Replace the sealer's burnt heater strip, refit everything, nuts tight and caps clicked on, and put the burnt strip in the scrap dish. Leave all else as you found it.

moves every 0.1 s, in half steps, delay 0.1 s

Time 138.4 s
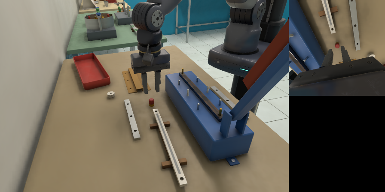C533 R502579390500600500402500478028e558479436

R556422475
R578450466
R591474460
R597490456500500500500
R594498457
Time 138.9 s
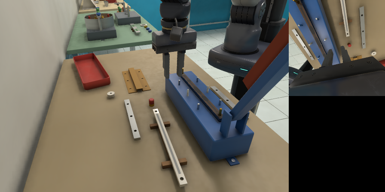C533 R522570381500600500402500478028e572470436

R583506464
R565512472
R535508485
hold
R501500503
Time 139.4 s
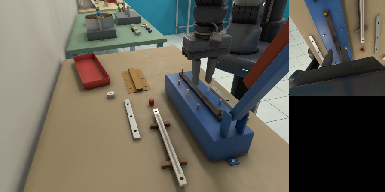C533 R536572374500600500402500478028e578469433

hold
R499502502
R499520502
R499540502
R501546503
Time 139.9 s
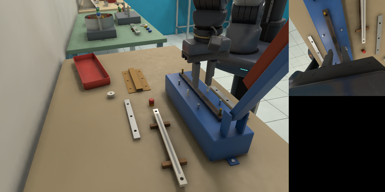C533 R536577374500600500402500478028e576471431

R501538503
R501522503
hold
R499498502
hold
R499498502500500500472
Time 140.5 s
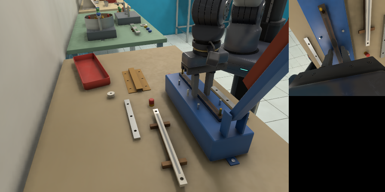C533 R536582374500600500402500478028e575472429

hold
hold
hold
R501492503
R501462503
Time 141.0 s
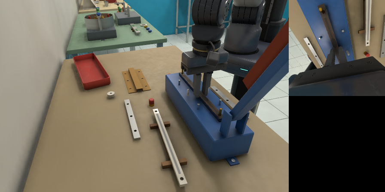C533 R536581374500600500402500478015e575472430

R496434505
R472434524500498500500
R445452546500496500500
R429476562500496500500
R423492568500496500500
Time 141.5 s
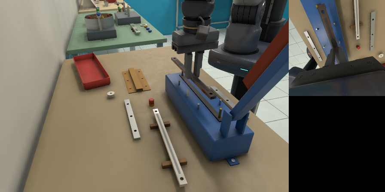C533 R526569383500600500403500476015e574468438

R420498569500496500500
R418498568499496502500
R421500567501496503500
R421498567502496501500
R421498567500496500500
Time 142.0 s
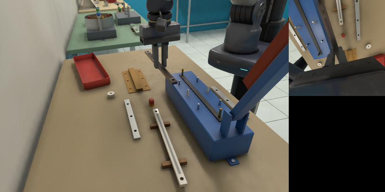C533 R504569401500600500404500472015e564470445

R420498569500496500500
R420498569499494502500
R421498567
R423498568502496501500
R423500568502496501500
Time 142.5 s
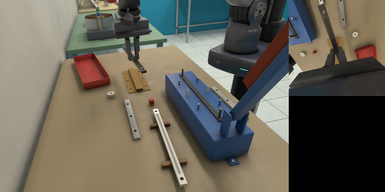C533 R482569420500600500405500468015e553475452

R421498567499496502500
R421498567499496502500
R421498567500496500500
R421498567502496501500
R423498568501496503500
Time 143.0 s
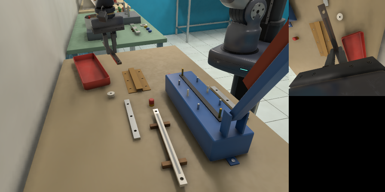C533 R461569439500600500407500464015e539486459

R423500568499496502500
R423506566500494500500
R425516562
R436542554499498502500
R454566539499498502500
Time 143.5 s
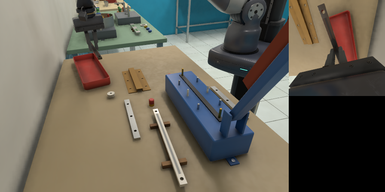C533 R440574456501600500408500461015e524508466

R475572521
R491564507
R499536502
hold
hold
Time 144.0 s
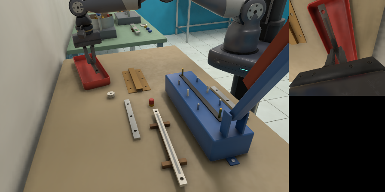C533 R437587459500600500408500460015e520517467

hold
hold
R503498499
R505498498
hold
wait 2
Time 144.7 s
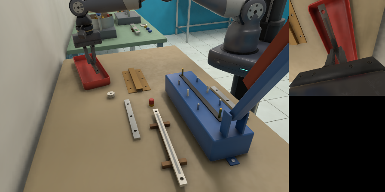C533 R437587459500600500408500460015e521517467

R502518501
R502540501
R502550501
R502546501
R502532501
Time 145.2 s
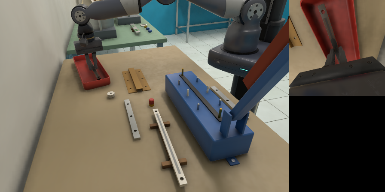C533 R437597459500600500408500460015e519521467

R502518501
R502506501
hold
hold
R502500501500500500513
hold
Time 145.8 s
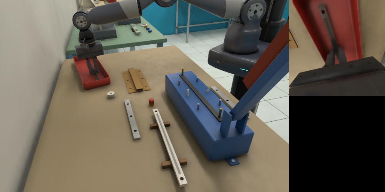C533 R437600459500600500408500460016e519522467

hold
hold
R502478501
R502444501
R506416496
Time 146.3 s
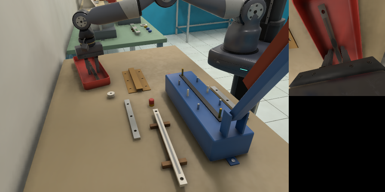C533 R437597459500600500408500460028e520520467

R510404491500502500500
R520408475500504500500
R536420453500506500500
R550444433500506500500
R557470423500506500500
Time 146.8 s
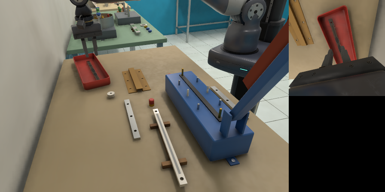C533 R444573449500600500407500464028e527503462

R561490418
R563496414500504500500
R563498414500506500500
R562498416498506499500
R562498416498504499500
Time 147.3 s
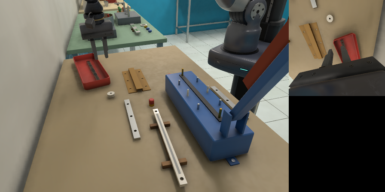C533 R458572428499600501405500468028e537491452

R562498416500504500500
R562498416500506500500
R562498416500506500500
R562500416
R562498416498504499500
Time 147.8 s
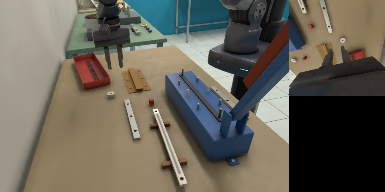C533 R476572401499600501404500472028e546486441

R561498418498506499500
R562498416500506500500
R562500416500504500500
R561498418498504499500
R559500417498506499500
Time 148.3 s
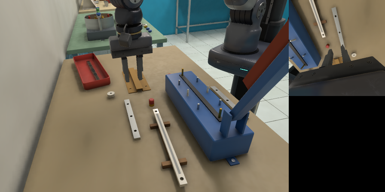C533 R492572377499600500403500477028e554486430

R559506417500506500500
R557524425500504500500
R549548435498504499500
R533564455498504499500
R519568477500504500500
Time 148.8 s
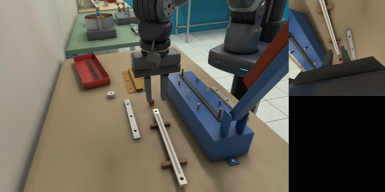C533 R505580359500600500402500481028e558494418

R509552493
R503522499
hold
hold
hold
hold
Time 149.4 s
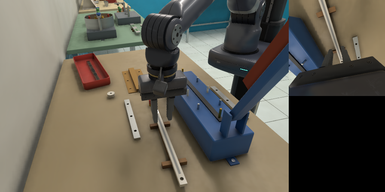C533 R507589356499600500402500483028e557497416

R499498504
R498500506
hold
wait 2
R501518503
R501536503500502500500
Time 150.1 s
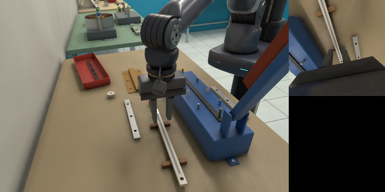C533 R506591357499600500402500483028e557498416

R501542504
R499534504498500499500
R501520504
hold
hold
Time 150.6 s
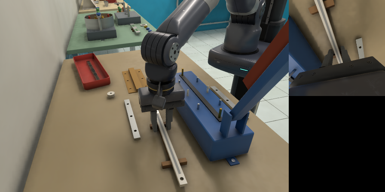C533 R506598357500600500401500483028e555501415

R500498500
hold
hold
R501498503500500500472
hold
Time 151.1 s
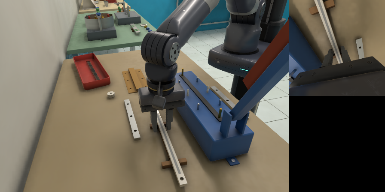C533 R506598357500600500401500483022e555501415

hold
hold
R499492502
R501466503
R501434503
